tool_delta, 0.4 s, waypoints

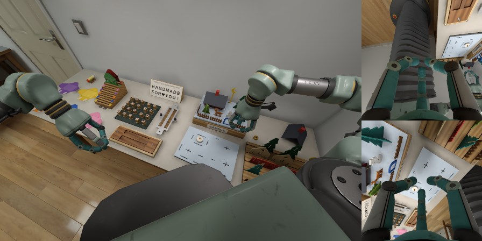R 260 489 350, 0 100 0, -44 0 -90, 26, tips 0 -20 147, 18 11 147, -18 10 147. L -276 427 221, 48 83 -28, 12 25 96, 14, tips 0 15 147, 13 -7 146, -13 -7 147. Base. Head -20 52. Camera 671, 0 79 61, 100 0 0

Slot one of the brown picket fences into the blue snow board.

R535491511500500478499m500500500 L500500500t500501500i500500500m500500500 B500500500
